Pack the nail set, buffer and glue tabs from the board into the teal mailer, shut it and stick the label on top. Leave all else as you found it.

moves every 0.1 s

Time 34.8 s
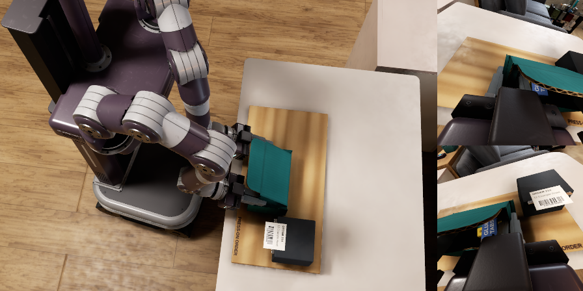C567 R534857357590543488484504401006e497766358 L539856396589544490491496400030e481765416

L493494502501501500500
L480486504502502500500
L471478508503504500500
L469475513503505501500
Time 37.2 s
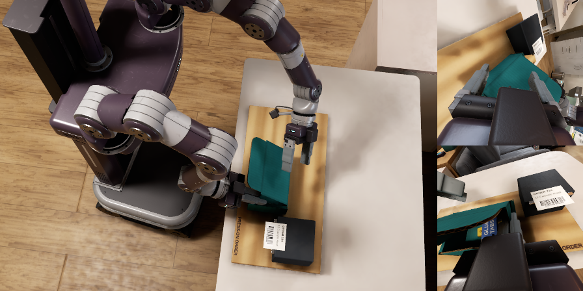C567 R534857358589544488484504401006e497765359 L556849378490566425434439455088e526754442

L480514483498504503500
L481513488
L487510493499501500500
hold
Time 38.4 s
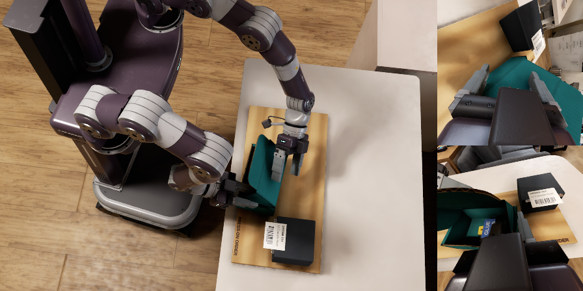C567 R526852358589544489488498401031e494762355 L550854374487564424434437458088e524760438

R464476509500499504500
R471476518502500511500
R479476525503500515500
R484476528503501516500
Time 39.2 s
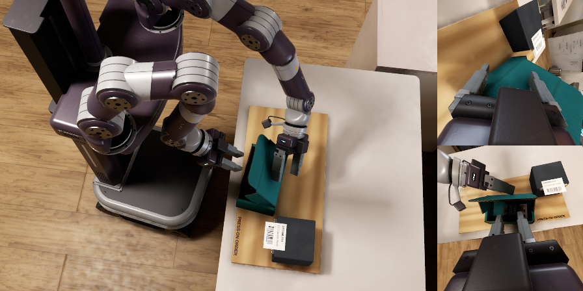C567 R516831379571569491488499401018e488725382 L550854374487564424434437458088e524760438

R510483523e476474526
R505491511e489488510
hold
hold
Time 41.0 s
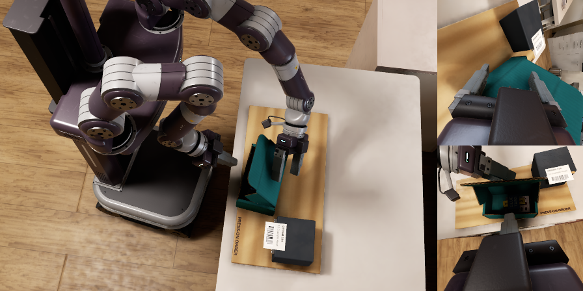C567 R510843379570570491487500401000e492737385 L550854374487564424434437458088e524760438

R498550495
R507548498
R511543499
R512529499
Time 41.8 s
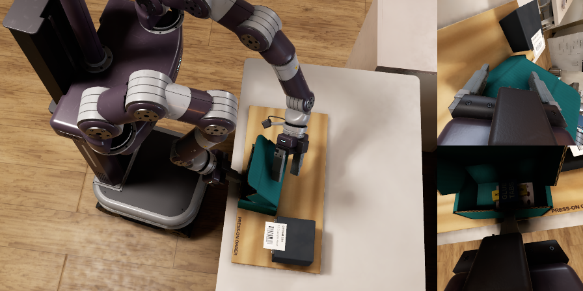C567 R518868377570570491487500401000e499762381 L550854374487564424434437458088e524760438

R514500498
R510500499
Re518504497
Re517504497
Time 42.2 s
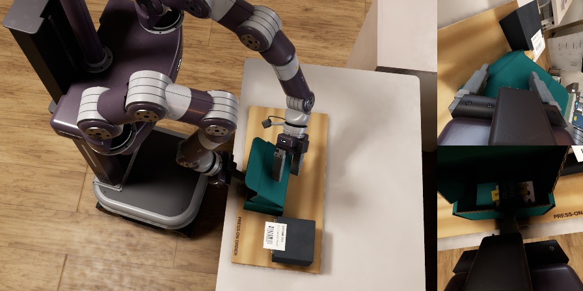C567 R521869377570571491487500401000e499761381 L550854374487564424435437458088e524760438

Re517504497
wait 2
R490492504500501500500
R480483508500502500500
R479471510500503500500
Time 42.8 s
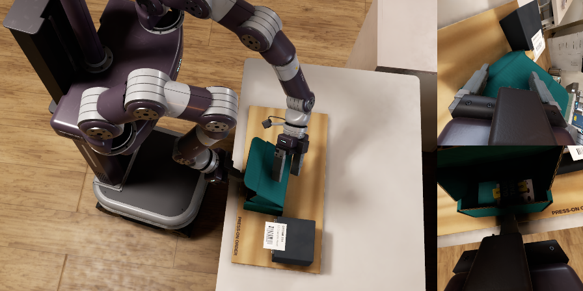C567 R517865378570571490486500401000e499759384 L550854374487564424435437458088e524760438

R485460511500503499500
R492453511500503500500
R497451510500504500500
R502451509
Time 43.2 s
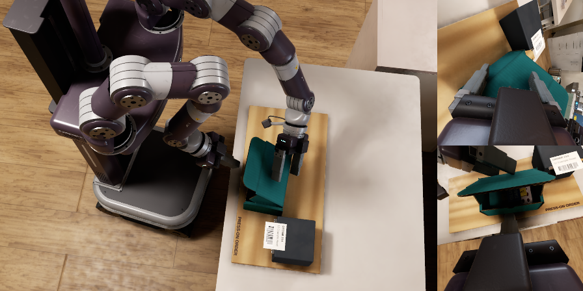C567 R513847382569571487481500402000e493740393 L550854374487564424435437458088e524760438

R505453508500503500500
R509459506
R512468504
R508482502
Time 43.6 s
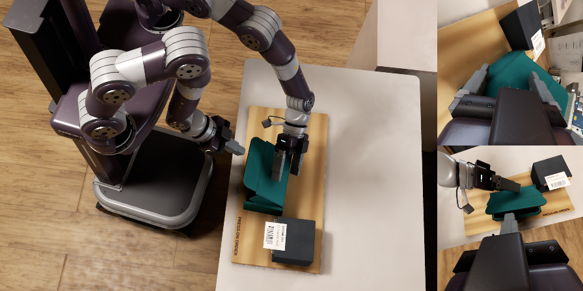C567 R517830385569571485479500402000e482720395 L550854374487564424435437458088e524760438

hold
R500498500
hold
hold
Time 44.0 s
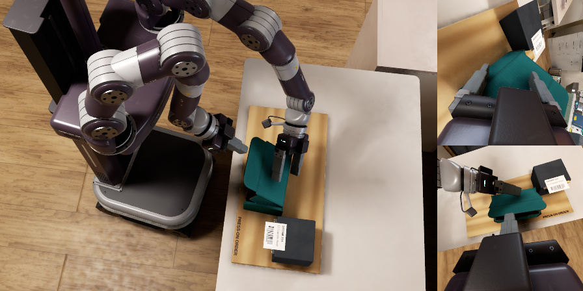C567 R518829385569571485479500402000e481718395 L550854374487564424435437458088e524760438

R503507499
R507515497
R506517497500499499500 L498500500
R503515499 L497500501
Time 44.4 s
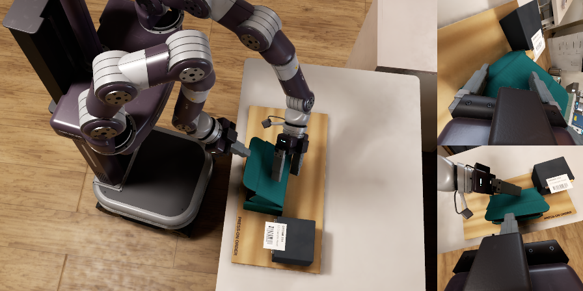C567 R521834384569571485479500402000e485724394 L550854374487564424435437458088e524760438

R500514500
R500516501500500500500 L496499501
R502521500
R504525500
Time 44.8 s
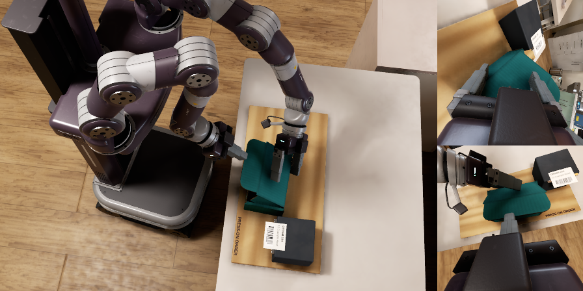C567 R518840384569571486479500402000e489731395 L550854374487564424433438459090e524760438

R506526500 L496500501
R506525500 L496501501
R510522498 L497501501
R515519497 L498501500
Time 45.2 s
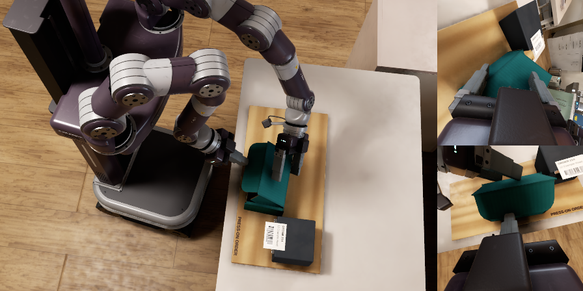C567 R520851384569571486479500402000e494742395 L550854374487564424434437459088e524760438

R519514496
R519510496 L498501500501501500500
R513507498 L495501500500505498500
R504505500 L493502499499510496500
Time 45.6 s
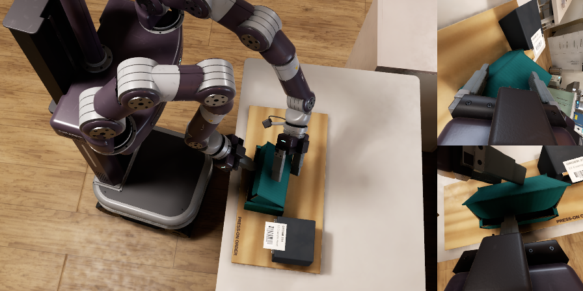C567 R527857382569571486479500402000e497747392 L549854374485564424433438460088e524760438

R499503501 L492502500499512493500
R498503500 L491503501498512491500
R497504500 L492504502498511490500
R497503501 L492504503498511490500
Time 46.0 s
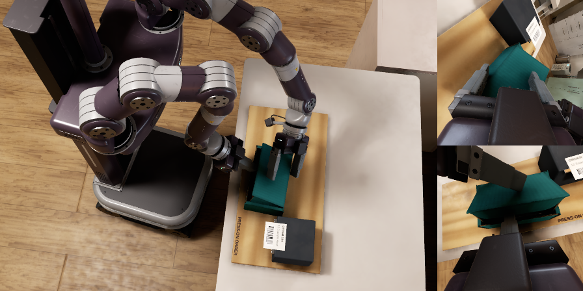C567 R526859383569571485479500402000e498749393 L547855374481564425420446474088e524761438

R497502501 L492505504498510490500
R497502501 L493505504498509491500
L495504503499506494500
L496503502
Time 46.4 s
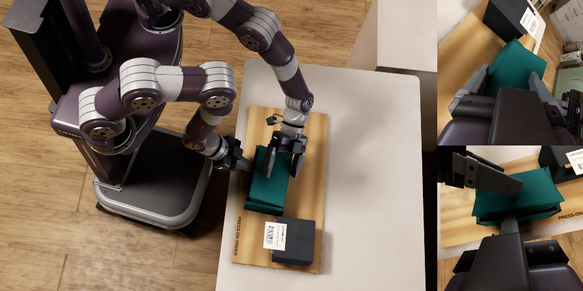C567 R525860383569571485479500402000e498751393 L546856375481564425411456486088e524762438

R501499500
hold
R499498500
R488492499498499500500
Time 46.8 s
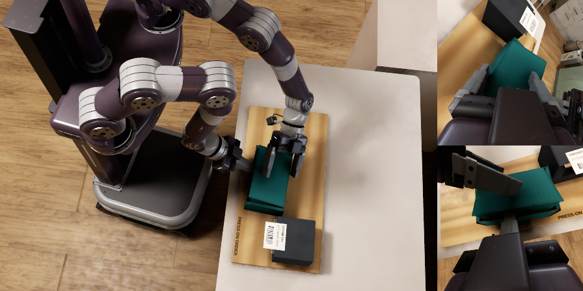C567 R524859383569571485480500402000e498751393 L546856375481564425411457486088e524762438

R479487496497497500500 L497503501501500501506
R483487487492493500500 L497509501
R494490477488490500500 L499514500501499501500
R502493472486488500500 L500515499501499501500
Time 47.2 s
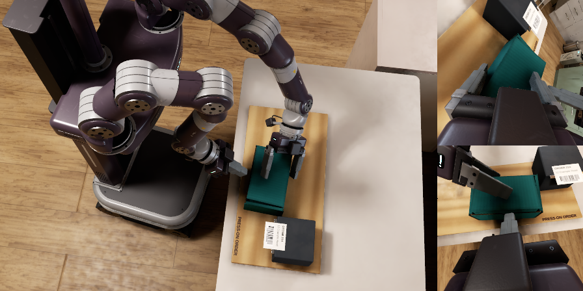C567 R519855376571569484491487401000e496748388 L546860376480564426412455485094e524765438

R505494472485487501535 L501514499
R505494472485487501500 L500513500
R505493473485487501500 L500510501
R505493473485487500500
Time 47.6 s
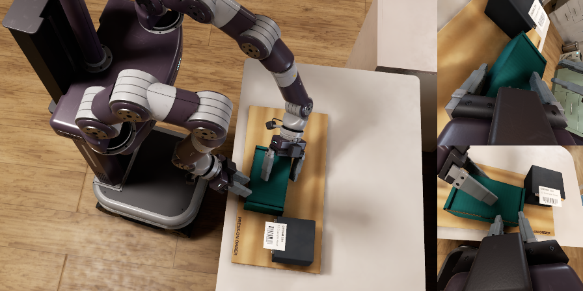C567 R522852364573567484511465407035e495747372 L546863375479563425413453485094e525770438

R505494473485487500500 L500503502
R506495473485487501500 L501491504
R506494473485488501500 L502477508501501497500
R505492474485488501500 L501468512501503492500
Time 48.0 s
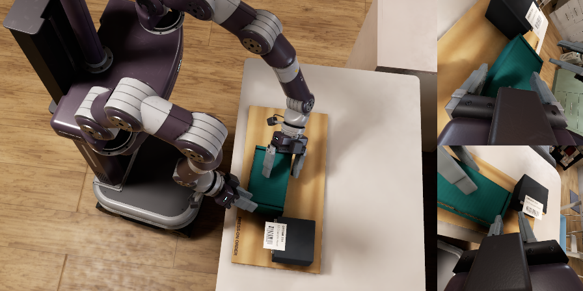C567 R524850352575564483528446420035e491745359 L547858377480564426412456485094e525765439

R504492474485487501500 L497470516502506487500
R503495475485487501500 L495477517503507484500
R503497476486487500500 L494484516503508484460
R503498478486487500500 L494487516502508484460
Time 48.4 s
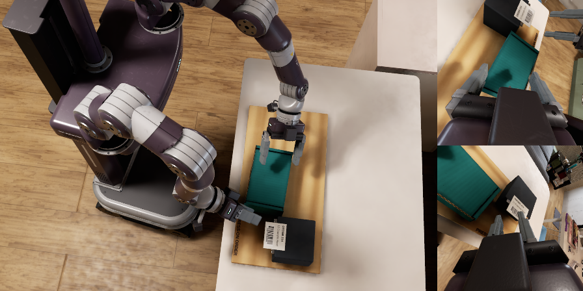C567 R526849341578561485542432441035e485744348 L545849384488570430403477493077e521750442

R502499479485488501500 L494487516502508484460
R500500481485488501500 L494487516502508484460
R500501482485487501500 L494488514502507486460
R499502482485487501500 L496492509502504491488
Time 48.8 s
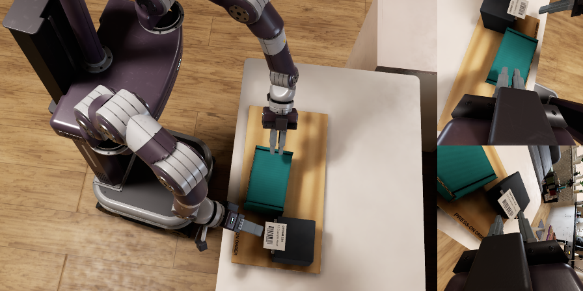C567 R527849333580559487552422467035e480745341 L543844390497574433400499503012e516742445

R499503482486488501500
R500502482486488500500
R500502485487488500500 L500500501
R499501491492493501500
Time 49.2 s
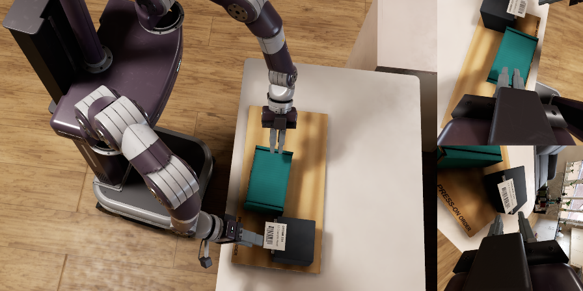C567 R527851325581557490557418492035e476748335 L543845390498575433400500503012e516741445

hold
R499499501499500500500
hold
R499499501
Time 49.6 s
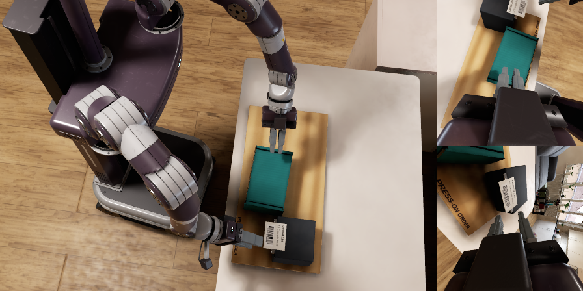C567 R526851325581557490557418493035e476748335 L543844390498574433400500503012e516741445

R501500501
R510506500
R519513499
R521514499
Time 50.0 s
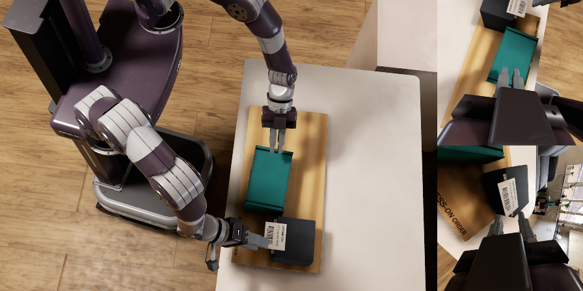C567 R532855324581557490557418493035e479751335 L543844390498575433400500503012e516741445

R517510499
R509505500
hold
hold
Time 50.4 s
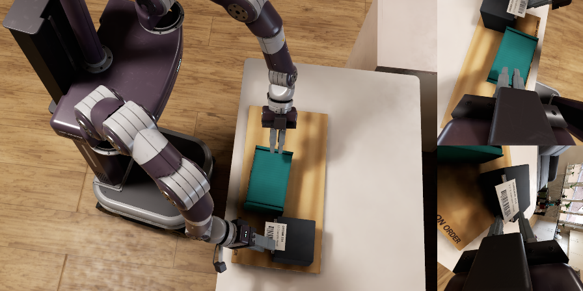C567 R535857324581557490557418493035e481755336 L543844390498574433400500503012e516741445

R499499501500500500479
hold
hold
hold
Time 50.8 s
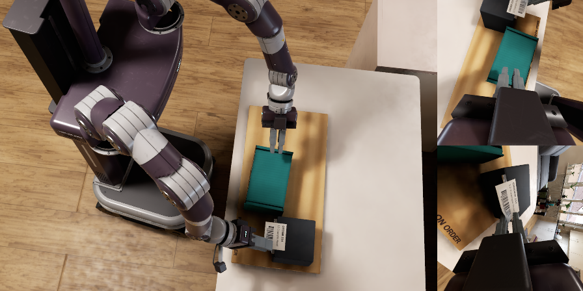C567 R535857324581557490557418493014e481755336 L543845390498574433400500503012e516741445

R499498501500500500486
hold
hold
hold
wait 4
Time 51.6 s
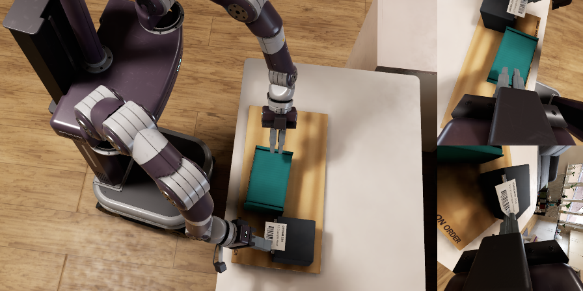C567 R535857324581558490557418493000e481755336 L543845390498574433400500503012e516741445

R498497501494500500500
R498496502488500501500e508498507 Le500501500
R498495502485500502500
R498493503486500502500
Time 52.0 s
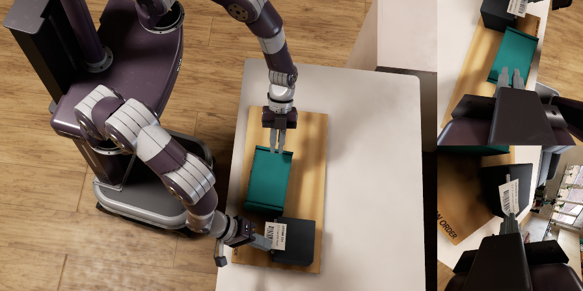C567 R535856324580557480559420507000e484754339 L543845390498575433400500503012e515741445

R499489503489500501500
R499483504493499500500
R498476504499499498500
R497473504504500498500
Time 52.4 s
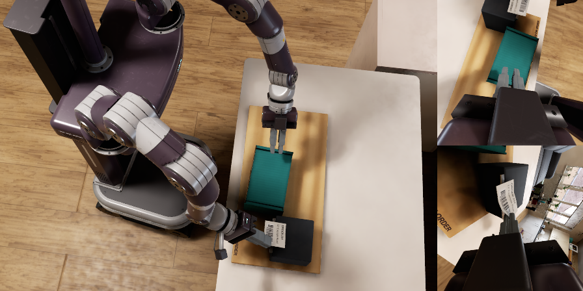C567 R535850325580556476559421513000e485749343 L542844390498574433400500503012e515740445

R500482502504500498500
hold
hold
hold
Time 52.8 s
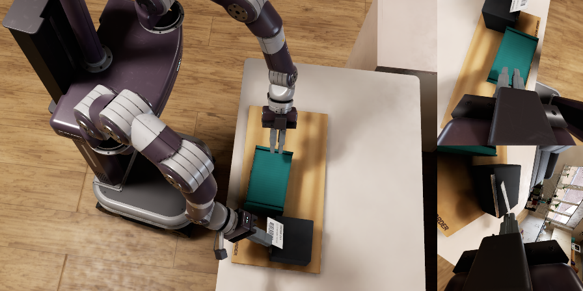C567 R535847326580556478559420510000e483746343 L543845390498574433400500503012e515741445

hold
hold
R498499516503501500500
R498499532505502499500
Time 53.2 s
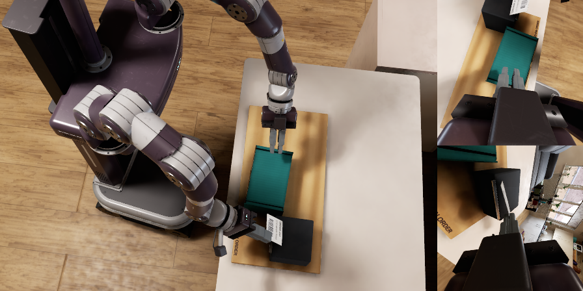C567 R535847330580556479559419507000e484745344 L542845390498575433400500503012e515741445

R498499543506502499500
R498499548507503499500
R497499550507503499500
R497500550507503499500
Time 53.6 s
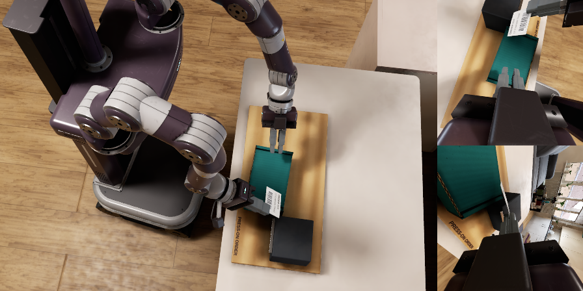C567 R534847350580557481558418497000e490745358 L543845390498574433400500503012e515741445

R497501549507502499500
R498504546506502498500
R498514537504501499500
R498523525503501499500 L499500498
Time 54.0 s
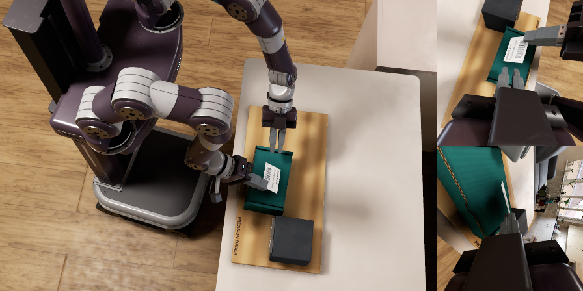C567 R534851367580557483556418489000e496748375 L543844391498574433400500503012e515741445

R496523514 L498508487
R495516505 L496518476
R496508501 L494525473
L495527476
